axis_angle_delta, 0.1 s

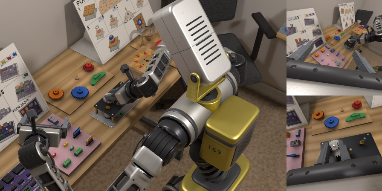R 427 -12 943, 76 4 -65, 4 -100 0, 25. L 380 355 1147, 55 -75 -36, -82 -57 -6, 110. Base. Camera -392 998 2235, 39 -59 -70, -80 -59 5

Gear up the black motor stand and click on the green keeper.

right position: 0.0 0.0 -0.5; gripper: 1.4
left position: 0.0 0.0 0.0
base: 0.0 0.0 0.0
